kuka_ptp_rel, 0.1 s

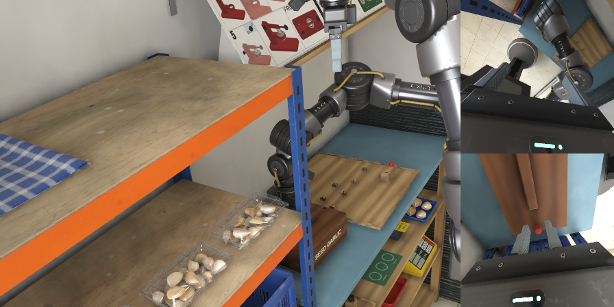R joints 101 -3 -115 74 -69 17 85, 563 -17 976, 0 0 -100, -99 12 0, 30. L joints 165 -14 -141 65 -8 94 -127, 426 -41 1463, 0 0 -100, 34 -94 0, 110. Torso joints 788. Base. Camera 53 1015 1811, 49 -75 -45, -86 -49 -12

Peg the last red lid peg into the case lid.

R: PTP_REL {A1 0.69, A2 3.29, A3 -0.55, A4 4.21, A5 0.70, A6 -0.92, A7 0.64}
L: PTP_REL {A1 0.06, A2 0.15, A3 -0.02, A4 0.32, A5 0.01, A6 -0.20, A7 -0.05}
